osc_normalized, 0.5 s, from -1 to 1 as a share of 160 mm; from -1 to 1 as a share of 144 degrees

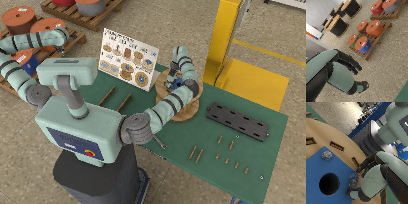R 479 -249 196, 1 1 -100, -96 27 0, 11, tips 15 23 90, 14 56 92, 5 36 62. L 398 376 348, 0 0 -100, -41 -91 0, 27, tips 13 -20 104, 18 -59 105, 3 -59 105. Base. Camera -380 -450 1289, 54 20 -82, 33 -95 -1

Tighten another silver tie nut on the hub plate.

[-0.007, -0.012, 0.002, -0.003, 0.002, 0.417, 0.73, 0.000, 0.000, 0.000, 0.000, 0.000, 0.000, 0.000, 0.000, 0.000, -0.001, 0.004, -0.001, 0.000, 0.000, 0.000, 0.34, 0.000, 0.000, 0.000, 0.000, 0.000, 0.000, 0.000, 0.000, 0.000, 0.000, 0.000, 0.000]
